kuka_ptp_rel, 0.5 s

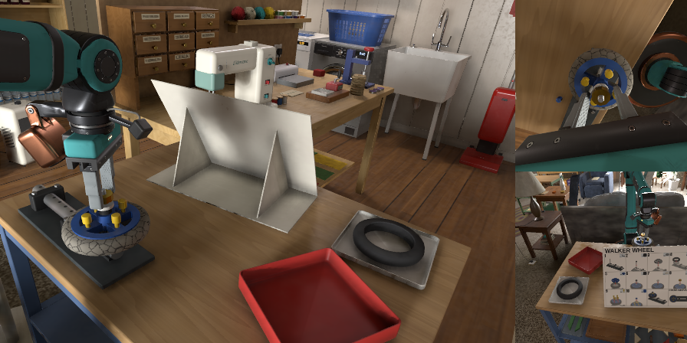R joints -38 -18 120 0 78 -113, 382 248 147, 0 -1 -100, -48 -88 1, 45. Camera 337 -352 488, 45 77 -45, 88 -47 7

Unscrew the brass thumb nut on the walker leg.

PTP_REL {A1 0.21, A2 -0.12, A3 0.09, A4 0.27, A5 -0.23, A6 57.37}
